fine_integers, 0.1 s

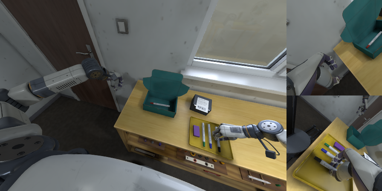R 434 -361 20, 1 4 -100, 7 100 4, 9, tips 15 32 125, 23 56 126, 6 56 125, -10 40 62, -21 40 56. L 512 313 191, 0 0 -100, -99 17 0, 26, tips 15 -26 124, 23 -67 125, 6 -68 125, -10 -40 66, -22 -39 59. Base. Camera 124 23 629, 63 19 -75, 29 -96 0
43361,-36083,1972,1103,31338,598,884,1512,3236,12488,2339,5600,12576,632,5641,12492,-1008,4016,6209,-2100,3985,5573,51197,31314,19078,20202,-24017,-13,2645,1486,-2614,12401,2331,-6743,12500,587,-6775,12497,-987,-3990,6650,-2155,-3875,5934,0,0,0

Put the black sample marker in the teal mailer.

43349,-35971,1608,1084,31354,690,0,1633,5024,11924,2237,4701,12277,573,5097,12217,-1006,4018,5856,-2099,3960,5422,51262,31288,19035,20199,-24014,-26,2634,1512,-2686,12403,2328,-6661,12499,585,-6781,12494,-992,-3993,6660,-2135,-3876,5957,0,1,0
